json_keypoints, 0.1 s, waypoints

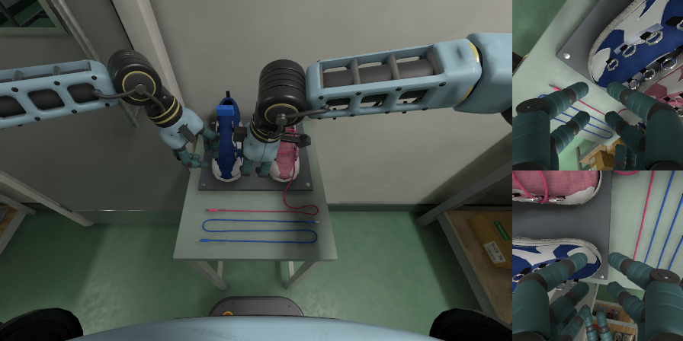R 439 12 972, 20 21 -96, -98 1 -20, 20, tips 19 -18 131, 19 18 131, -19 18 131, -19 -18 131. L 464 124 962, 6 -30 -95, 67 -69 26, 18, tips 19 17 131, 19 -17 131, -19 -16 131, -19 16 131. Base. Head 0 55. Camera 142 1 1370, 56 0 -83, 0 -100 0
{"right": {"points": [415.0, -13.3, 1086.5, 458.8, 11.4, 975.7, 419.6, 11.9, 967.5], "thumb": [18.6, -18.0, 131.0], "index": [18.6, 18.2, 131.1], "middle": [-18.6, 17.9, 131.1], "ring": [-18.6, -17.9, 131.2]}, "left": {"points": [457.8, 160.3, 1076.1, 477.2, 110.9, 966.9, 451.7, 137.1, 957.0], "thumb": [18.8, 17.0, 130.7], "index": [18.6, -17.0, 130.9], "middle": [-18.6, -16.4, 131.3], "ring": [-18.6, 16.2, 131.4]}, "base": [0.0, 0.0, 0.000], "head": [0.001, 0.959]}

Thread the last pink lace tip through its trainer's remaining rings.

{"right": {"points": [404.2, 30.1, 1080.1, 438.9, 40.8, 964.0, 399.5, 42.6, 959.2], "thumb": [18.5, -18.5, 130.9], "index": [18.6, 18.3, 131.0], "middle": [-18.6, 18.1, 131.1], "ring": [-18.6, -18.0, 131.2]}, "left": {"points": [441.8, 195.6, 1054.5, 459.5, 143.4, 946.2, 429.3, 164.5, 937.7], "thumb": [19.1, 16.9, 130.7], "index": [18.6, -17.1, 130.9], "middle": [-18.6, -16.1, 131.1], "ring": [-18.6, 16.3, 131.4]}, "base": [0.2, -0.1, -0.001], "head": [0.000, 0.955]}
